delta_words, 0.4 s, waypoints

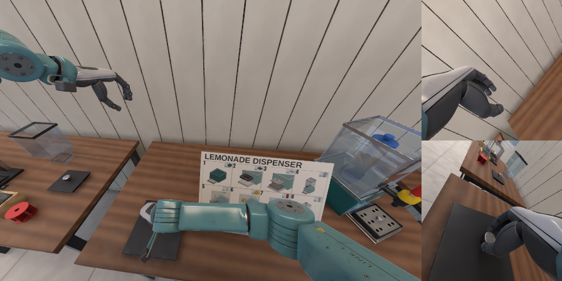R -197 559 194, 0 100 0, -81 0 59, 24, tips 16 27 124, 21 66 125, 4 66 126. L -288 200 431, 11 95 29, -34 31 -89, 35, tips 15 -22 124, 21 -72 125, 4 -72 126. Base. Head 6 40. Camera 603, 0 65 76, 100 0 0

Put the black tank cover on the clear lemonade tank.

R right 3 up 35 close 15t501518495i499489497m500492497 L right 0 close 1t500500500i500500500m500501500 B500500500
